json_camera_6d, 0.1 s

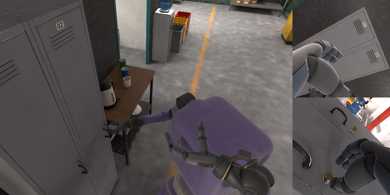R -250 203 1276, -94 -23 25, -34 63 -70, 28, tips 17 18 106, 26 62 107, 7 62 107. L 112 100 527, -28 -76 58, 94 -34 1, 83, tips 17 11 104, 26 -92 107, 7 -92 107. Camera 2018, 2 -74 -67
{"right": {"position": [-0.250, 0.203, 1.276], "rotation": [-0.001, 0.741, 0.672, -0.342, 0.631, -0.696], "gripper": 0.028, "thumb": [0.017, 0.018, 0.106], "index": [0.026, 0.062, 0.107], "middle": [0.007, 0.062, 0.107]}, "left": {"position": [0.112, 0.100, 0.527], "rotation": [-0.187, -0.554, -0.811, 0.941, -0.338, 0.014], "gripper": 0.083, "thumb": [0.017, 0.011, 0.104], "index": [0.026, -0.092, 0.107], "middle": [0.007, -0.092, 0.107]}}

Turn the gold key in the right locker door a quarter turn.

{"right": {"position": [-0.269, 0.197, 1.281], "rotation": [0.000, 0.741, 0.671, -0.340, 0.632, -0.697], "gripper": 0.019, "thumb": [0.017, 0.022, 0.106], "index": [0.026, 0.056, 0.107], "middle": [0.007, 0.056, 0.107]}, "left": {"position": [0.112, 0.100, 0.527], "rotation": [-0.185, -0.554, -0.811, 0.941, -0.337, 0.015], "gripper": 0.083, "thumb": [0.017, 0.011, 0.104], "index": [0.026, -0.092, 0.107], "middle": [0.007, -0.092, 0.107]}}
